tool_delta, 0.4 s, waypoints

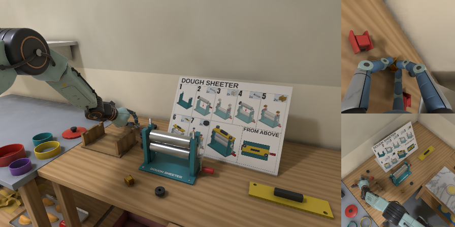R -181 418 883, 49 57 65, 87 -40 -30, 12, tips 0 -21 146, 3 2 144, -15 9 146. Base. Camera 448, -1 39 92, 100 2 0

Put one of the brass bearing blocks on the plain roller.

R519539454502503498488t500506498i497498498m507494497
